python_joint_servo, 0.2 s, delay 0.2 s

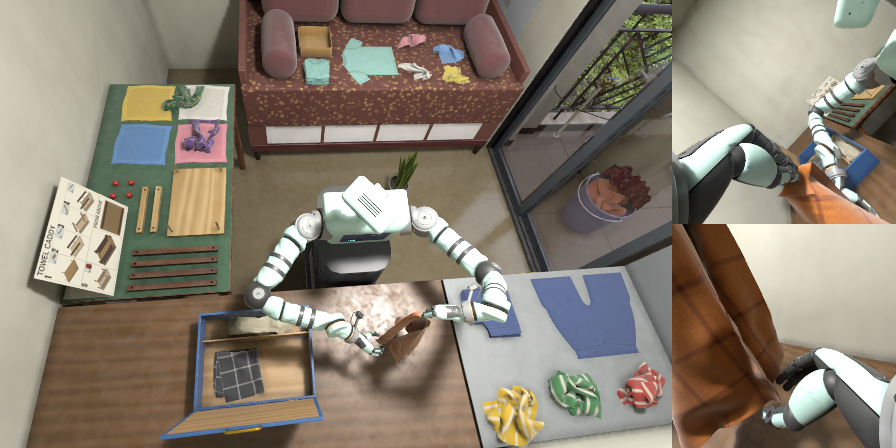R joints 89 61 -77 114 68 -24 101, 517 17 178, -22 78 -59, 96 27 0, 31, tips 12 17 104, 18 60 106, 3 61 105. L joints 98 59 -30 81 161 -99 0, 499 105 462, -2 -44 -90, 2 90 -44, 0, tips 13 -33 105, 17 -39 105, 6 -41 107. Torso joints 162. Base. Camera 722 -301 1580, -44 13 -89, 11 99 9
right.servo_j([1.552, 1.060, -1.350, 1.986, 1.180, -0.423, 1.764])
right.gripper.move(0.031)
right.move_thumb(0.012, 0.017, 0.104)
right.move_index(0.018, 0.060, 0.106)
right.move_middle(0.003, 0.061, 0.105)
left.servo_j([1.716, 1.032, -0.523, 1.419, 2.804, -1.723, -0.003])
left.gripper.move(0.000)
left.move_thumb(0.013, -0.033, 0.105)
left.move_index(0.017, -0.039, 0.105)
left.move_middle(0.006, -0.041, 0.107)
torso.move(0.162)
base.move(0.000, 0.000, 0.000)

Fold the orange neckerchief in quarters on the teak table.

right.servo_j([1.557, 1.058, -1.355, 1.978, 1.188, -0.418, 1.754])
right.gripper.move(0.017)
right.move_thumb(0.013, 0.023, 0.104)
right.move_index(0.018, 0.051, 0.106)
right.move_middle(0.003, 0.053, 0.105)
left.gripper.move(0.001)
left.move_thumb(0.014, -0.054, 0.098)
left.move_index(0.016, -0.031, 0.101)
left.move_middle(0.004, -0.032, 0.102)
